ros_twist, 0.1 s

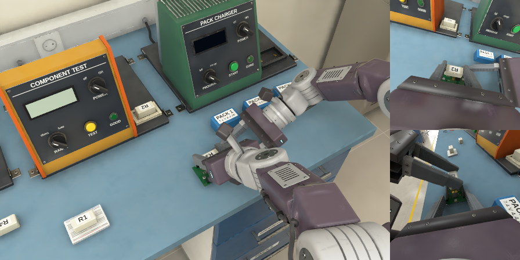R 458 59 19, 0 86 -52, 100 0 0, 59. L 470 98 59, 72 1 -69, 0 -100 -1, 49. Camera 48 388 793, 53 -32 -78, -51 -86 0

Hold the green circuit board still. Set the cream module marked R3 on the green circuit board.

right_twist: {linear: {x: 0.000, y: 0.000, z: 0.000}, angular: {x: 0.00, y: 0.00, z: 0.00}}
right_gripper: {position: 0.049}
left_twist: {linear: {x: 0.000, y: 0.000, z: 0.000}, angular: {x: 0.00, y: 0.00, z: 0.00}}
left_gripper: {position: 0.039}
